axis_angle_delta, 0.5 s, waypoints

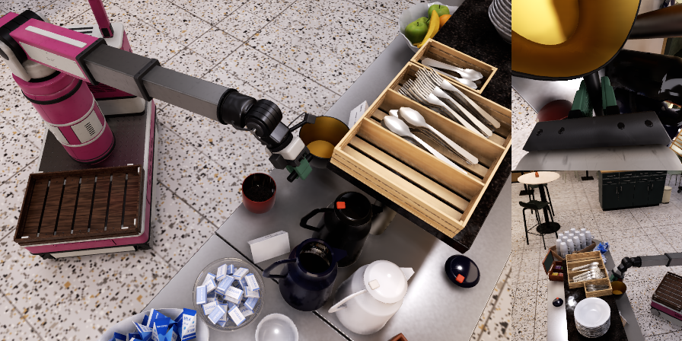R 604 863 114, 37 51 -77, 57 53 63, 17. Camera 1108 695 950, -53 5 -85, 10 99 0

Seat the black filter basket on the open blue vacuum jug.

position: 11.1 -11.8 9.6; rotation: 0.11 0.18 -0.98 0.4; gripper: 0.0
